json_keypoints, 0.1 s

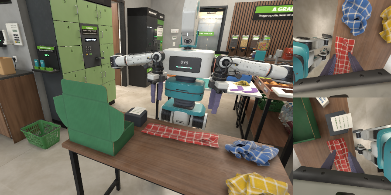R 338 -109 193, 0 0 -100, -94 33 0, 50. L 322 212 191, 0 -4 -100, 93 36 -2, 50. Base. Camera 1186 205 558, -85 -38 -36, -42 91 2
{"right": {"points": [337.8, -109.0, 312.8, 370.3, -120.9, 192.8, 304.7, -97.9, 192.9]}, "left": {"points": [322.2, 216.8, 310.8, 354.4, 224.2, 190.3, 289.6, 198.9, 191.5]}, "base": [0.0, 0.0, 0.000]}

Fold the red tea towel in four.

{"right": {"points": [343.3, -109.5, 305.1, 376.7, -120.6, 185.3, 310.4, -99.3, 185.0]}, "left": {"points": [327.7, 215.6, 303.1, 359.9, 222.3, 182.6, 294.7, 198.2, 183.8]}, "base": [-0.1, 0.0, 0.000]}
